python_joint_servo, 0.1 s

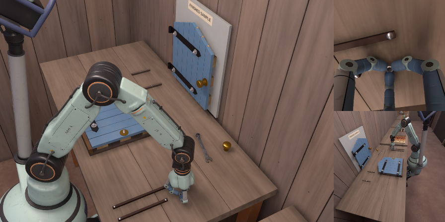R joints 28 20 113 8 38 9, 372 -209 0, 0 0 -100, 73 -68 0, 10, tips 0 -12 133, 11 6 133, -12 7 133. Torso joints 207. Base. Camera -31 -861 1070, 35 68 -65, 89 -45 2
arm.servo_j([0.492, 0.352, 1.964, 0.140, 0.670, 0.153])
arm.gripper.move(0.010)
arm.move_thumb(0.000, -0.012, 0.133)
arm.move_index(0.011, 0.006, 0.133)
arm.move_middle(-0.012, 0.007, 0.133)
torso.move(0.207)
base.move(0.000, 0.000, 0.000)

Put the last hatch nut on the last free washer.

arm.servo_j([0.492, 0.354, 1.965, 0.140, 0.669, 0.153])
arm.gripper.move(0.000)
arm.move_thumb(0.000, -0.012, 0.131)
arm.move_index(0.008, 0.004, 0.130)
arm.move_middle(-0.009, 0.005, 0.130)
